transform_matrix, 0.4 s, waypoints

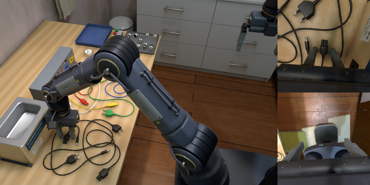R 376 22 1224, 0 0 -100, 0 -100 0, 110. L 144 664 903, -14 -1 -99, -6 100 0, 38. Camera -342 304 1712, 68 11 -73, 16 -99 0
right matrix: 1.000 0.000 -0.002 0.376 0.000 -1.000 -0.002 0.022 -0.002 0.002 -1.000 1.224; gripper: 0.110
left matrix: -0.989 -0.056 -0.138 0.144 -0.055 0.998 -0.009 0.664 0.139 -0.001 -0.990 0.903; gripper: 0.038

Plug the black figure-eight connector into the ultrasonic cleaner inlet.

right matrix: 1.000 0.000 -0.001 0.376 0.000 -1.000 -0.001 0.022 -0.001 0.001 -1.000 1.224
left matrix: -0.989 -0.055 -0.138 0.144 -0.055 0.998 -0.007 0.664 0.138 0.000 -0.990 0.903; gripper: 0.000
